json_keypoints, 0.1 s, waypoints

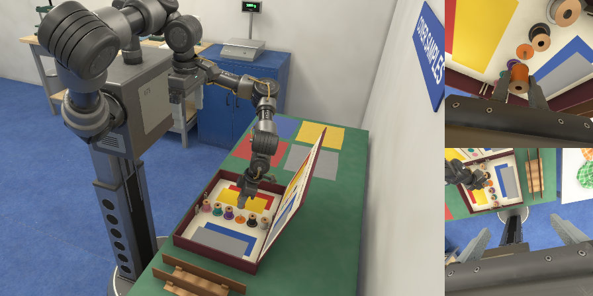R 343 -179 1362, 0 0 -100, 0 -100 0, 110. L 436 22 898, -29 -10 -95, 32 -95 0, 31. Base. Camera 699 -841 1752, -30 77 -56, 93 37 0
{"right": {"points": [342.5, -179.4, 1482.4, 343.0, -114.0, 1362.6, 342.8, -244.0, 1362.2]}, "left": {"points": [471.4, 33.3, 1012.2, 444.2, -2.4, 898.1, 427.9, 45.7, 898.2]}, "base": [0.0, 0.0, 0.000]}

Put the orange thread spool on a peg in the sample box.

{"right": {"points": [342.2, -178.5, 1482.1, 342.8, -113.1, 1362.3, 342.6, -243.1, 1361.9]}, "left": {"points": [474.6, 25.8, 994.8, 446.3, -6.3, 880.7, 432.7, 34.4, 880.7]}, "base": [0.7, 0.0, 0.000]}
